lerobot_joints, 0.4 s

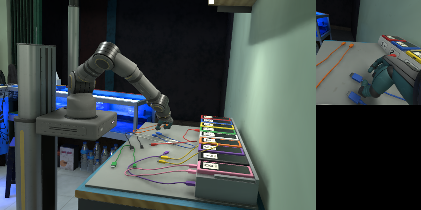R joints 49 57 57 114 2 26 -48, 419 146 888, -37 33 -87, 68 73 -2, 14, tips 14 20 91, 14 58 92, 5 36 62. Torso joints 588. Base. Camera 618 -1233 1250, -16 97 -17, 98 17 6
{"j1.pos": 49.5, "j2.pos": 57.0, "j3.pos": 56.6, "j4.pos": 114.1, "j5.pos": 2.0, "j6.pos": 26.3, "j7.pos": -48.3, "grip.pos": 17, "thumb_x.pos": 14.1, "thumb_y.pos": 20.4, "thumb_z.pos": 90.9, "index_x.pos": 14.3, "index_y.pos": 57.8, "index_z.pos": 91.8, "middle_x.pos": 4.8, "middle_y.pos": 36.4, "middle_z.pos": 62.0, "t1.pos": 587.6, "forward.pos": 0.0, "left.pos": 0.0, "turn_left.pos": 0.0}

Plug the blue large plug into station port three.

{"j1.pos": 44.0, "j2.pos": 55.8, "j3.pos": 52.0, "j4.pos": 118.5, "j5.pos": 4.1, "j6.pos": 15.9, "j7.pos": -41.9, "grip.pos": 18, "thumb_x.pos": 14.0, "thumb_y.pos": 20.5, "thumb_z.pos": 90.8, "index_x.pos": 13.8, "index_y.pos": 58.5, "index_z.pos": 91.6, "middle_x.pos": 4.7, "middle_y.pos": 36.4, "middle_z.pos": 62.2, "t1.pos": 587.6, "forward.pos": 0.2, "left.pos": 0.1, "turn_left.pos": 0.0}
